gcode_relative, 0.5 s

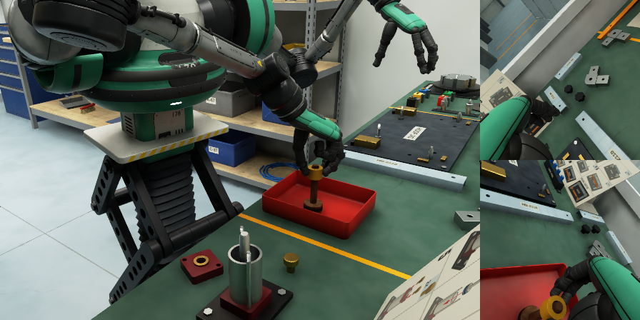R 328 143 99, 1 1 -100, 51 86 1, 23, tips 15 26 124, 24 65 126, 6 64 125, -10 41 57, -21 40 52. L 315 447 258, 1 0 -100, -100 0 -1, 96, tips 15 12 123, 21 -106 124, 4 -106 125, -12 -107 122, -28 -104 102. Base. Camera 777 -443 435, -69 60 -40, 66 75 -2

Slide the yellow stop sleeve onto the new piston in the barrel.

T1 G91 G1 X-0.1 Y0.4 Z37.4 A0.0 B0.0 C0.0 S8.5
T1 M100 (thumb) 0.0 1.2 -0.4
T1 M100 (middle) -0.7 -0.7 -1.0
T1 M100 (ring) 0.1 1.8 -0.5
T1 M100 (little) -0.7 1.5 -1.5
